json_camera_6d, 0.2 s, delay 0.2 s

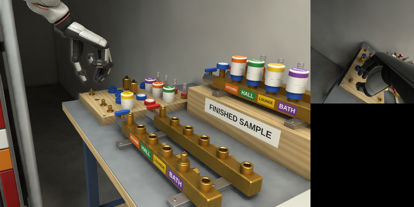R -221 -93 952, -1 94 33, 87 -16 47, 22, tips 21 44 177, 33 88 178, 9 88 178, -14 57 93, -31 56 85. Base. Camera 1202, 2 -94 -34
{"arm": {"position": [-0.221, -0.093, 0.952], "rotation": [-0.500, -0.290, 0.816, 0.866, -0.156, 0.475], "gripper": 0.022, "thumb": [0.021, 0.044, 0.177], "index": [0.033, 0.088, 0.178], "middle": [0.009, 0.088, 0.178], "ring": [-0.014, 0.057, 0.093], "little": [-0.031, 0.056, 0.085]}, "base": [0.000, 0.000, 0.000]}

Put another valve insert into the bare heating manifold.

{"arm": {"position": [-0.231, -0.081, 0.975], "rotation": [-0.502, -0.300, 0.811, 0.865, -0.157, 0.477], "gripper": 0.022, "thumb": [0.021, 0.044, 0.177], "index": [0.033, 0.089, 0.178], "middle": [0.009, 0.087, 0.178], "ring": [-0.014, 0.056, 0.093], "little": [-0.030, 0.056, 0.084]}, "base": [0.000, 0.000, 0.000]}
